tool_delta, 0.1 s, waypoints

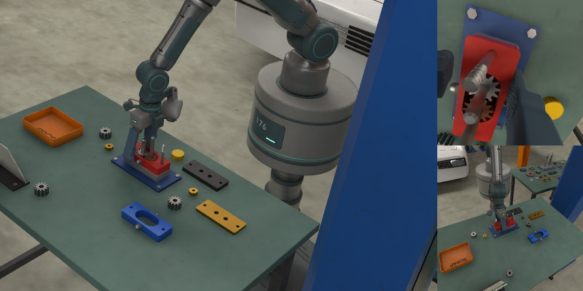R -79 1120 1589, 0 100 0, 64 0 77, 68. Base. Camera 1170, 7 56 83, 99 -12 0

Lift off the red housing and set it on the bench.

R500500499499500500460
